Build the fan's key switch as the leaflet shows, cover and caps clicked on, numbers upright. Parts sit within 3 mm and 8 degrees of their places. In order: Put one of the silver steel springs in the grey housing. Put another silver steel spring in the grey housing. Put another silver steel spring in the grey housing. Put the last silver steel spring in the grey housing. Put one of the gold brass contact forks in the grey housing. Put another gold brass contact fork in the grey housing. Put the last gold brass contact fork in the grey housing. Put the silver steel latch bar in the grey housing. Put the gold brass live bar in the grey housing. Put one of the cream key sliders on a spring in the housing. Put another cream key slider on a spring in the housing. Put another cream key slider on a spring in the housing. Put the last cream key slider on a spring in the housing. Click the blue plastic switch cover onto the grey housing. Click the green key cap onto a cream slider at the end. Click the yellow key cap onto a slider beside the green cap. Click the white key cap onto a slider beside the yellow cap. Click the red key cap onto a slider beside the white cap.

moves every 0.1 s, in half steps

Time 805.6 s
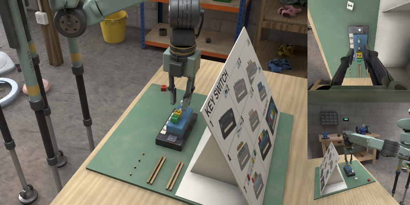C536 R511630435500600500591500459027e505574525

R522498592500524500500
R529518618500530500500
R533542630502534501500e493538624
R527564611501530502500
R519578581501522502500
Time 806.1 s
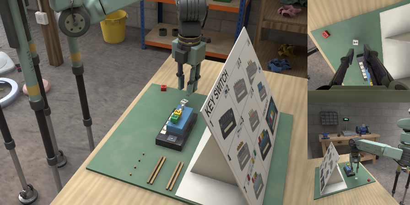C536 R519639464500600500577500437027e504580551

R511570545502512501500
R505548518
R501524504
R500508500500500500500
hold
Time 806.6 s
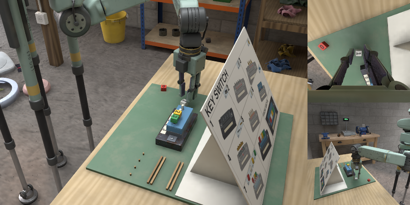C536 R520647468500600500575500434027e504585557

hold
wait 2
R500510500
R498518499500502500500
R498520499
R500514500
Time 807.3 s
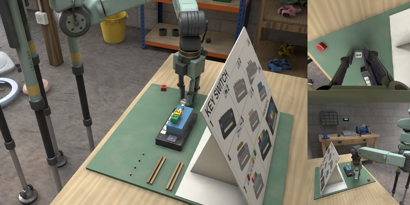C536 R519650468500600500574500433027e504587557

R500508500
hold
hold
R500500500500500500473
hold
hold
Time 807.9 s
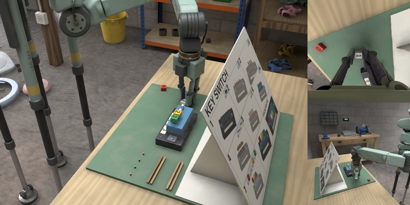C536 R519651468500600500574500433020e504587557

hold
hold
hold
hold
hold
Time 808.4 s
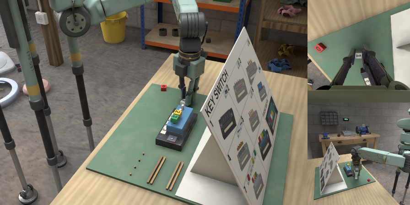C536 R519651468500600500574500433018e504587557

R500488500
R501472496
R496440484500496500500
R492414464500488500500
R484408424500476500500
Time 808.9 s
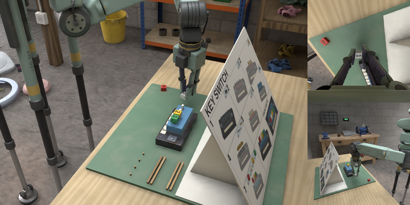C536 R519640465500600500577500436018e504581554

R477426390500466500500e511458395
R474458379500462500500e511470384
R477482390500466500500e507484395
R485502426498476499500
R492510464498488499500
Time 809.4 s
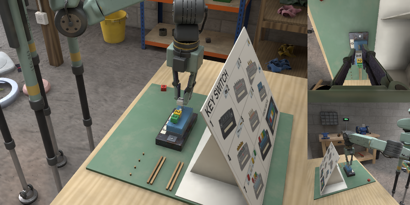C536 R513630439500600501591501460018e505574528

R499510491
hold
hold
hold
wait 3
R500508500
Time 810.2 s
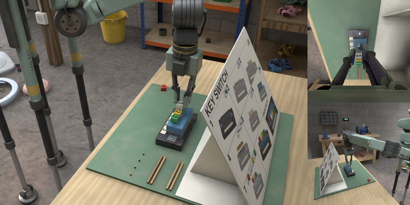C536 R513631438500600500592500461018e506575527

R500516500
R500516500
R500512500
hold
hold
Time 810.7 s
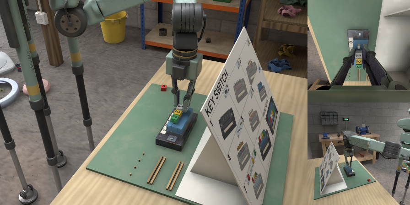C536 R513634438500600500592500461018e506576528

hold
R500506500
R500512500
R500514500
R500516500
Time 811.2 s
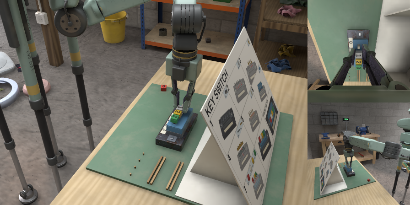C536 R513635438500600500592500461018e506576528

R500518500
hold
hold
R500508500
R500500500
R500498500
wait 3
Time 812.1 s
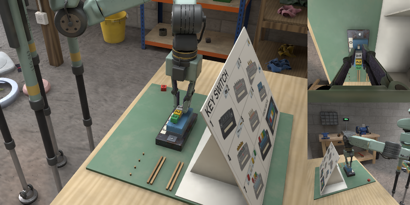C536 R513635438500600500592500461018e506576528

hold
R500498500500500500510
R500498500500500500509
hold
hold
hold
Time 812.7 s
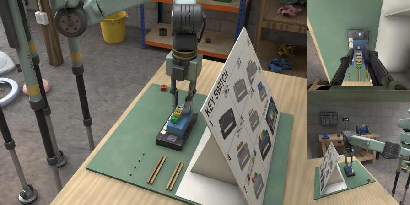C536 R513634438500600500592500461027e506576528

hold
R500494500
R500482500
R500474508500506500500
R497476524500518500500
R491486556500540500500
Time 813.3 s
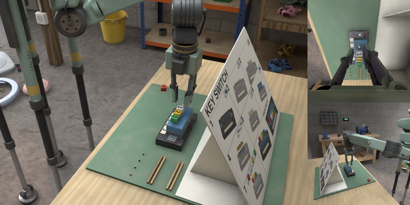C536 R513630440500600500590500457027e505574530

R482494593500566500500
R478500621500586500500e491528619
R475502635500598500500e483542631
R475518637502598501500e475552630
R475542635502596501500e467568628
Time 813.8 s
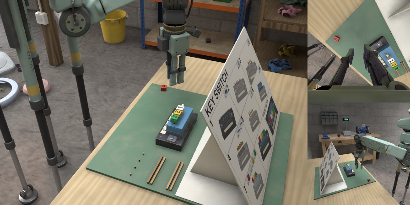C536 R508630465501600499546499411027e502582558

R479564617502584501500
R484578581501560502500
R490570545501534502500
R496548520502514501500
R498522506502504501500
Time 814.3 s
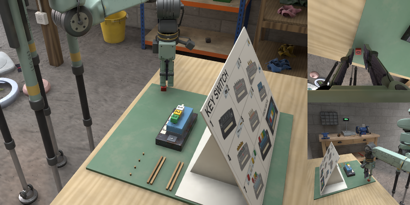C536 R504646488500600499493499400027e495597577

hold
hold
hold
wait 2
R500510500
R501520498500498500500
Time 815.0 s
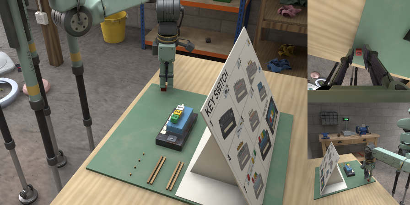C536 R504647488500600500492500400027e496597577

R500520500
R502514501
hold
hold
hold
R500500500500500500473
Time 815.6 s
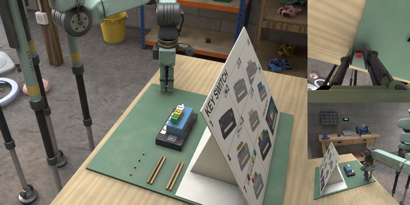C536 R504651488500600500493500400027e496599577

hold
hold
hold
hold
hold
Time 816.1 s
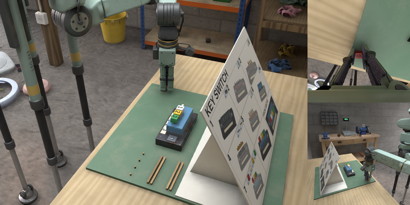C536 R504651488500600500493500400018e496599577

hold
hold
hold
hold
R500494500
R501482498500498500500
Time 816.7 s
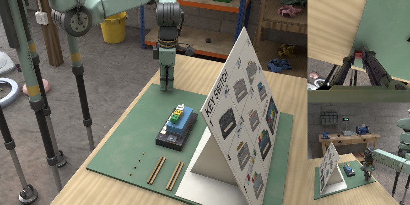C536 R504651488500600500493500400018e496598577

R500456492500494500500
R503430482500486500500
R512416455500464500500
R521418425500440500500e529432421
R526438395500418500500e534432395
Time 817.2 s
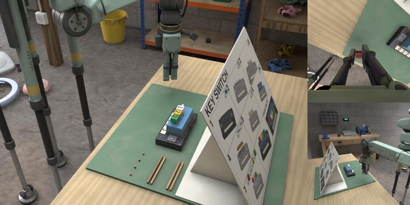C536 R506634479500600500518500402018e499587568

R528464383500408500500e531442386
R531486378501404498500e526454382
R530496382499406498500e518466386
R527502398499416498500
R521502419499434498500
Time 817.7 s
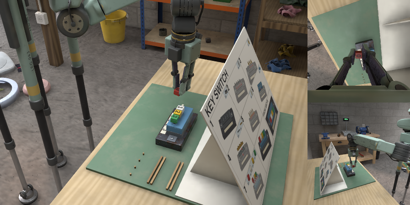C536 R513629450500600501583501444018e505575539

R513508450498458499500
R507512477498480499500
R504512495
hold
hold
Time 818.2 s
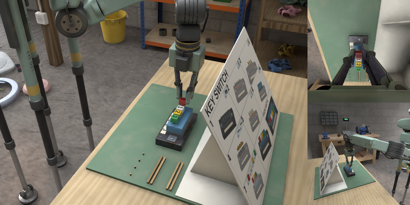C536 R515631443500600500592500461018e505575532

hold
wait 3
R499502502
R499504502
R500504500
R501504498
